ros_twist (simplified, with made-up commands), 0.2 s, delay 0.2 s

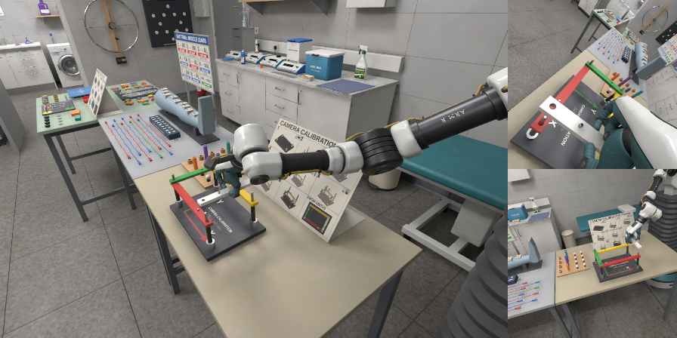R 432 -674 994, 0 1 -100, 2 -100 -1, 10, tips 18 29 107, 18 63 108, 7 45 63, -9 41 57, -21 38 54. Base. Camera 738 -91 1466, -48 -71 -52, -81 58 -4

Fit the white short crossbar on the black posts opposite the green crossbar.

twist: {linear: {x: -0.001, y: 0.003, z: -0.025}, angular: {x: 0.00, y: 0.00, z: 0.00}}
gripper: {position: 0.000}
thumb: {thumb_x: 0.000, thumb_y: 0.000, thumb_z: 0.000}
index: {index_x: 0.000, index_y: 0.000, index_z: 0.000}
middle: {middle_x: 0.000, middle_y: 0.000, middle_z: 0.000}
ring: {ring_x: 0.000, ring_y: 0.000, ring_z: 0.000}
little: {little_x: 0.000, little_y: 0.000, little_z: 0.000}
cmd_vel: {linear: {x: 0.000, y: 0.000}, angular: {z: 0.00}}
